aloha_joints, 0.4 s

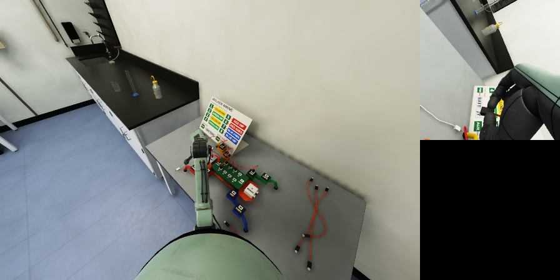R joints -5 17 116 -2 -73 -30, 711 47 195, 45 -29 -85, 84 46 28, 1, tips 22 41 128, 25 67 131, 8 54 76, -13 52 68. Torso joints 622. Base. Head 0 44. Camera 112 0 807, 72 0 -69, 0 -100 0
[-0.095, 0.299, 2.018, -0.038, -1.275, -0.518, 0.01, 0.022, 0.041, 0.128, 0.025, 0.067, 0.131, 0.008, 0.054, 0.076, -0.013, 0.052, 0.068, 0.622, 0.000, 0.000, 0.000, 0.000, 0.767]

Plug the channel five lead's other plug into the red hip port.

[-0.158, 0.037, 2.208, -0.203, -1.079, -0.859, 0.00, 0.024, 0.049, 0.125, 0.026, 0.059, 0.126, 0.008, 0.054, 0.076, -0.013, 0.052, 0.068, 0.623, 0.000, 0.000, 0.000, 0.000, 0.768]
